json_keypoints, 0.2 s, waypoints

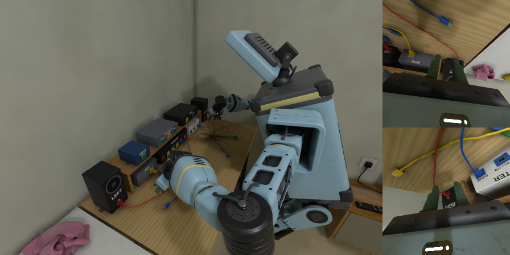R 540 -386 86, 38 -32 -87, 65 76 0, 35. L 460 409 139, 50 0 -87, 0 100 0, 28. Base. Camera 105 805 706, 41 -78 -48, -89 -46 -1
{"right": {"points": [494.1, -347.4, 189.8, 522.4, -407.0, 85.8, 557.9, -365.2, 86.1]}, "left": {"points": [400.1, 409.5, 242.5, 460.3, 433.0, 138.6, 460.2, 385.2, 138.7]}, "base": [0.0, 0.0, 0.000]}

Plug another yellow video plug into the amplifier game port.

{"right": {"points": [488.7, -352.6, 189.8, 494.9, -418.2, 85.8, 542.6, -391.2, 86.1]}, "left": {"points": [400.3, 409.5, 242.3, 460.5, 433.1, 138.5, 460.3, 385.3, 138.5]}, "base": [0.2, 0.0, 0.000]}
